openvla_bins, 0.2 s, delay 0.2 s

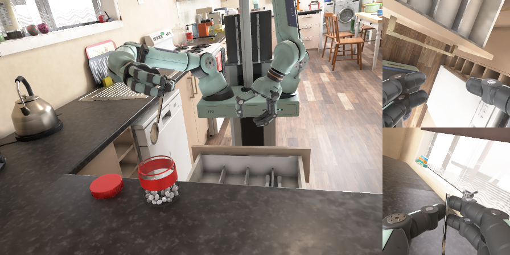R -71 -101 664, 55 34 -76, -81 -1 -59, 0, tips 0 -10 176, 15 10 179, -15 10 177. L 223 -33 1046, -40 80 44, -90 -27 -33, 57, tips 0 40 166, 15 -39 167, -15 -39 167. Camera 622, -14 -90 -41

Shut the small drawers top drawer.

128 128 128 128 128 128 0 128 127 129 128 128 127 128 127 128 132 151 138 119 143 131 95 128 128 128 128 128 128 128 128 128
